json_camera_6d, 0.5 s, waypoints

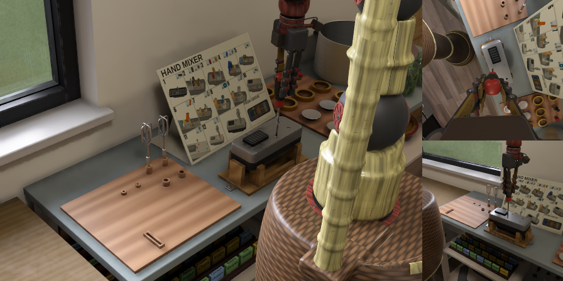R 195 -148 1602, -5 83 55, -47 -50 73, 30. Base. Camera 1038, 5 -84 -55
{"arm": {"position": [0.195, -0.148, 1.602], "rotation": [-0.882, 0.222, -0.416, -0.469, -0.505, 0.725], "gripper": 0.030}, "base": [0.000, 0.000, 0.000]}

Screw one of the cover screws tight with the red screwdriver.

{"arm": {"position": [0.196, -0.145, 1.602], "rotation": [-0.816, -0.348, 0.462, 0.576, -0.427, 0.697], "gripper": 0.001}, "base": [0.000, 0.000, 0.000]}
